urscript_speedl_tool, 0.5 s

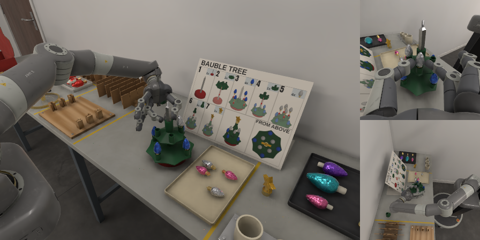R -58 433 667, 28 24 -93, -96 1 -29, 23, tips 0 -24 176, 30 100 173, 0 22 178, -30 100 173. Base. Camera 571, -1 56 83, 100 2 0

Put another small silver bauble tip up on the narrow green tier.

speedl(in_tool([0.001, 0.000, -0.001, 0.00, 0.00, 0.00]), a=5)
rq_move(196)
set_thumb([0.000, -0.009, 0.000])
set_index([0.000, 0.041, -0.028])
set_middle([0.000, 0.010, -0.001])
set_ring([0.000, 0.037, -0.024])
set_base([0.000, 0.000, 0.000])
